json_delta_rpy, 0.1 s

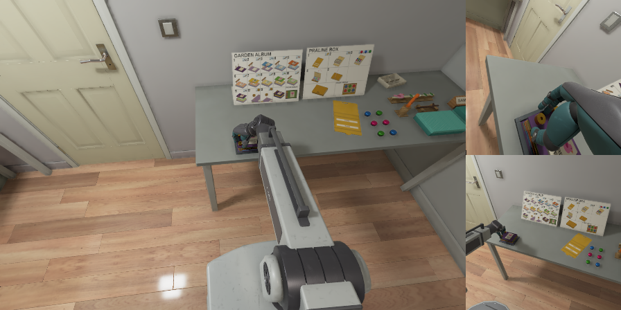R 652 48 59, 0 -2 -100, 81 59 -1, 35, tips 15 22 122, 24 72 123, 6 72 123, -9 32 79, -18 32 71. Base. Camera 25 162 864, 57 -7 -82, -12 -99 0

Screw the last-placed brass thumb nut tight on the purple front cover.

{"arm": {"rotation": {"roll": -0.4, "pitch": -0.1, "yaw": 11.6}}}
